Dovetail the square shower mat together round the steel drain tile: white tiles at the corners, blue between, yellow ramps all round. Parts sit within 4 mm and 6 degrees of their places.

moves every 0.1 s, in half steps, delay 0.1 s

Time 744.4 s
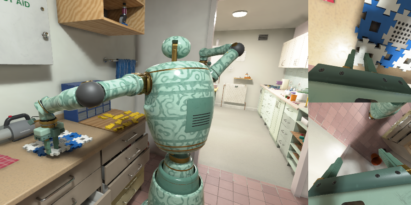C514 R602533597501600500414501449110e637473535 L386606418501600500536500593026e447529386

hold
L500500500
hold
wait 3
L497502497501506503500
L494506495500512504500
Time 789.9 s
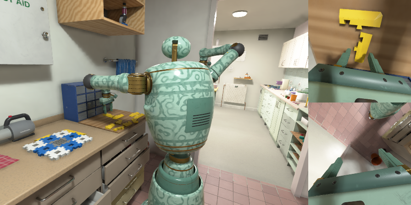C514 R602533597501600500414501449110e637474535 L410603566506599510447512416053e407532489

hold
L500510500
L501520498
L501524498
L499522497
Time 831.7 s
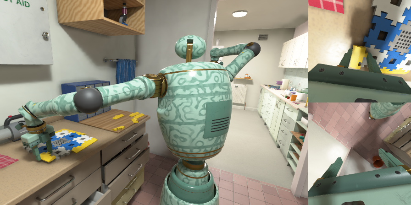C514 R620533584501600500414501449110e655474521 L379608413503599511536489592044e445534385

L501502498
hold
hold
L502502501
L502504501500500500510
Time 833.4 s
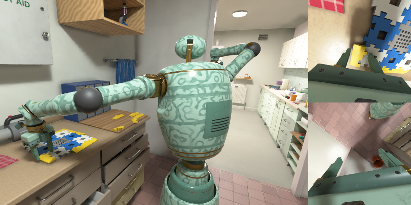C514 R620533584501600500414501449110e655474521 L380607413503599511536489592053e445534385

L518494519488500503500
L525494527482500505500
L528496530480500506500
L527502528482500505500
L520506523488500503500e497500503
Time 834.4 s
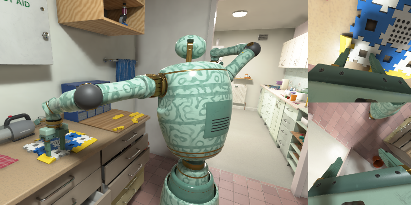C514 R620533584501600500414501449110e655474521 L387608421498600494536506593059e445531385

L500522500517500492500
L499522497511500494500
hold
hold
hold
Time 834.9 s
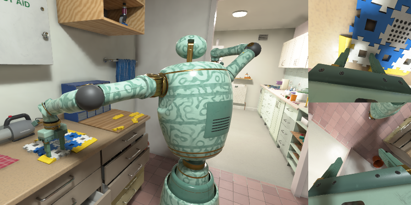C514 R621533584500600500414500449110e655474521 L387609421500600501536499593059e446532384

L504492506503500499500
L511466518501498498493
L527454547503492499500e504490495
L544460573503486499500e497494503
L552476588503480499500e490490508
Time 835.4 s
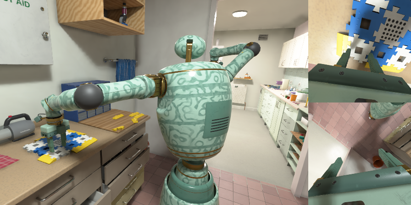C514 R620533584501600500414501449110e655474521 L391603428500600501532499595052e446530384

L554490593503476499500e482492516
L553496595503472499500e474496523
L555498596503470499500
L555500596503470499500
L555500596503470499500
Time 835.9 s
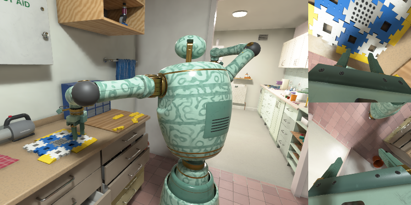C514 R620533584501600500414501449110e655474521 L406600453499600502509498600052e439528391

L554498598503470499500
L555498596503470499500
L555500596503470499500
L553500595504470500500
L553500595504470500500
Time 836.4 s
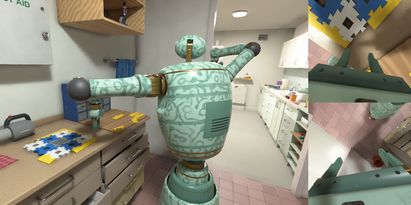C514 R620533584501600500414501449110e655474521 L421601480499600504481495598052e427529409

L553498595502468501500
L553498595502468501500e468504600
L553498595504470502500e475496607
L553498595504470502500
L553500595502470501500
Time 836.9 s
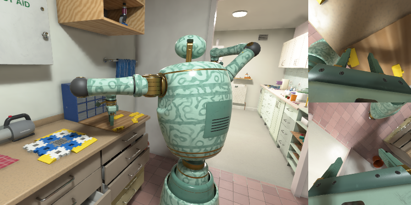C514 R620533584501600500414501449110e655473521 L435601506496600506454493589052e419530437

L552500597502470501500
L553498595504470502500
L553498595504470502500
L553498595504470502500
L551498594504470502500
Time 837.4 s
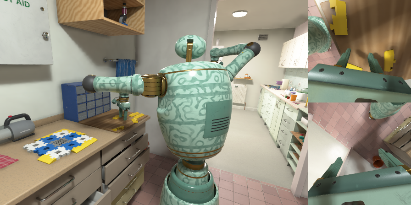C514 R620533584501600500414501449110e655473521 L450601532493600506432491572052e422530468

L551500594504470502500
L553500595504470502500
L553498595504472502500
L549498591502480501500
L545500584502486501500
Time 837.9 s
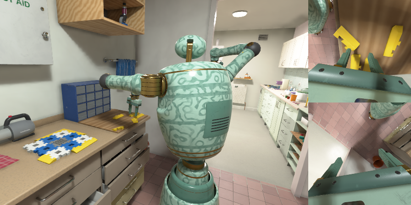C514 R620533584501600500414501449110e655473521 L465601558490599506415489552052e437530495

L534504564502492501500
L523508541
L509508519
L500506504
L498504499
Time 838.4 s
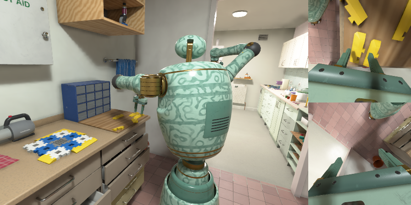C514 R620533584501600500414501449110e655474521 L472602570489599505413488547052e446532503

hold
hold
hold
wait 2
L503510499
L505520498
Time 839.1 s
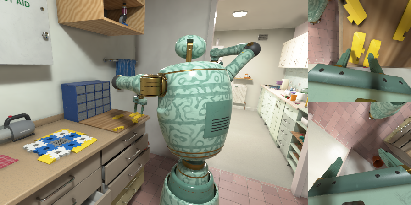C514 R620533584501600500414501449110e655474521 L471603570489599506413488547052e446533503

L503524497e504506502
L501522498
L500518500502498501500
L501516498
hold
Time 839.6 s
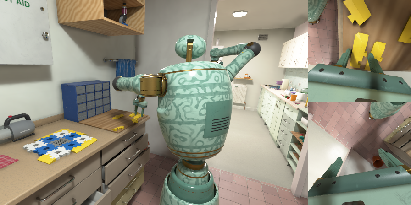C514 R620533584501600500414501449110e655473521 L472609570489599506412488547052e447535503

L501504498
L500504500500500500486
hold
hold
hold
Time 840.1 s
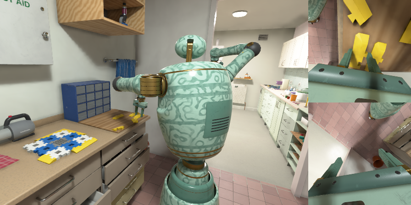C514 R620533584501600500414501449110e655473521 L472609570489599506412488547044e447535503

hold
L500502500500500500493
L500502500500500500504
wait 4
L499482497
L497462492500498500500
L480452467500490500500
L464460439500482500500
L455474426500474500500
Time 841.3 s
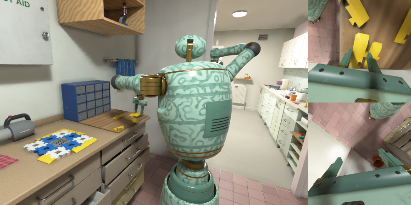C514 R620533584501600500414501449110e655473521 L469602565489599506410487542044e440529498

L455488426498466499500
L457496430498462499500
L457498430498462499500
L456500427498462499500
L456500429498462499500
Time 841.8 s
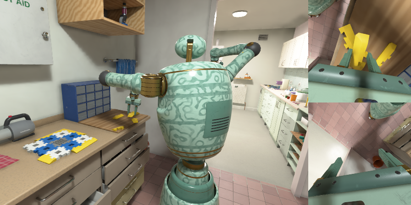C514 R620533584501600500414501449110e655474521 L457599546488599502401488512044e428524482

L457500430498462499500
L459498431500462500500
L459498431499464502500
L459500431497464501500
L459500431498462499500
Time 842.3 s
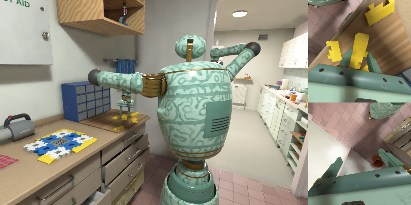C514 R620533584501600500414501449110e655473521 L446599528488599498403488478044e421522465

L459500431500462500500
L457500430500464500500
L458498432498464499500
L460500433498462499500
L458500432500462500500
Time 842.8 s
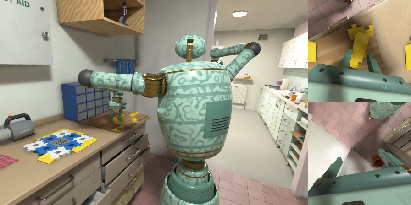C514 R620533584501600500414501449110e655473521 L434599509490599494417488446044e418523444

L458498432500464500500
L461498431497464501500
L461500431497464501500
L460500433500464500500
L458500432500462500500
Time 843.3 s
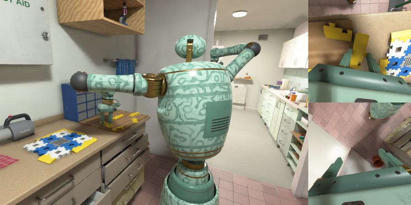C514 R620533584501600500414501449110e655474521 L423599491493599491440488421044e421526424

L458502432500464500500
L457508430500468500500
L457516430498474499500
L469522448497484501500
L482526472499494502500
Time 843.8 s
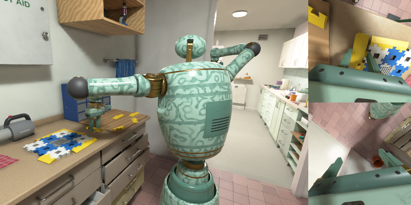C514 R620533584501600500414501449110e655473521 L412602473496599489465488407044e427529409

L492520488
L497510497
L500504500
hold
hold
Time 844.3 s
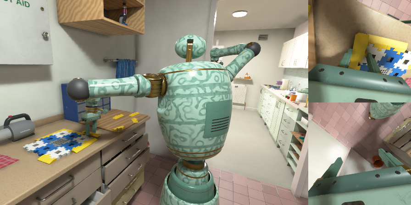C514 R620533584501600500414501449110e655473521 L410606470496599489467488407044e427530408

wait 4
L500504500497498501500
L502510501495498502500
L502510501
L502506501
L500504500
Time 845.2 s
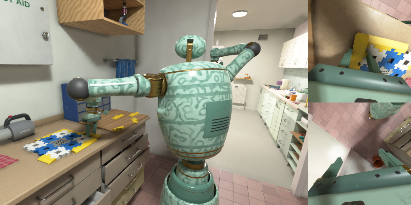C514 R620533584501600500414501449110e655473521 L410608471495599486467485407044e426530410

L501504498
L501504498
hold
L500500500
L500500500498500499500
